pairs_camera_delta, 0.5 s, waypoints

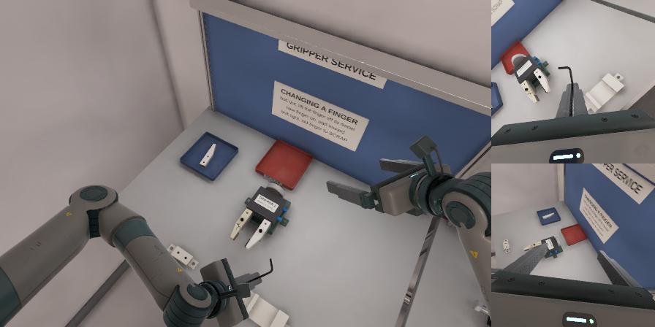R 246 26 672, -29 -11 95, 91 -34 24, 128. L 23 292 784, 49 12 86, 39 85 -34, 4. Base. Camera 906, -1 -58 -81

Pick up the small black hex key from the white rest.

R: position x=+0 y=+0 z=+0 | L: position x=-8 y=-64 z=+17 rotation rx=-24.5 ry=+5.7 rz=-41.2 grip=-4 | base forward=+0 left=+0 turn_left=+0.0
